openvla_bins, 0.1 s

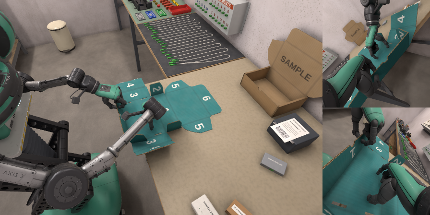R -54 56 844, 5 64 76, -26 -73 63, 48, tips 16 3 123, 15 89 124, 6 44 74, -10 40 65, -22 39 59. L -189 3 857, 25 63 74, -97 13 21, 0, tips 18 -36 106, 19 -53 107, 6 -45 63, -10 -43 56, -22 -42 51. Base. Camera 693, -4 -65 -76

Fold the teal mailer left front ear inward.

128 128 128 128 128 128 122 128 128 128 128 128 128 128 128 128 128 128 128 128 128 128 131 127 128 129 123 132 0 128 128 128 128 128 128 128 128 128 128 128 128 128 128 128 128 128 128
